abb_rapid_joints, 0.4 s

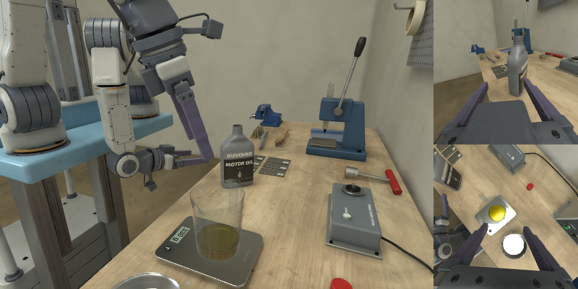R joints 9 17 101 21 56 116, 724 -185 308, 18 27 -94, 70 -71 -7, 80. L joints -58 59 123 126 -77 1, 540 127 137, 37 91 -21, 93 -37 0, 80. Torso joints 819. Camera 917 -527 438, -40 86 -33, 91 42 -1
T_ROB_R: MoveAbsJ [9.4,17.2,100.6,21.2,56.0,115.6], vmax, fine, tool0;
T_ROB_R: g_MoveTo 79.5;
T_ROB_L: MoveAbsJ [-58.4,58.7,122.9,126.2,-77.2,1.4], vmax, fine, tool0;
T_ROB_L: g_MoveTo 80.0;
Set_torso [819.2];

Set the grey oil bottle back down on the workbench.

Stop;
